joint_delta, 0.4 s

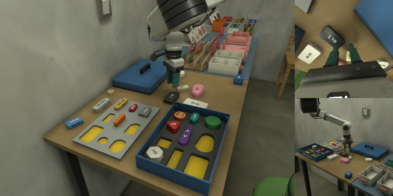R joints -55 78 118 109 -68 -68 67, 685 0 62, 0 0 -100, 79 -61 0, 35. Torso joints 532. Base. Camera 392 769 488, 42 -74 -52, -89 -46 -5

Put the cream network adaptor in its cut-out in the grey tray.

R575481514528534491495500 B500500500
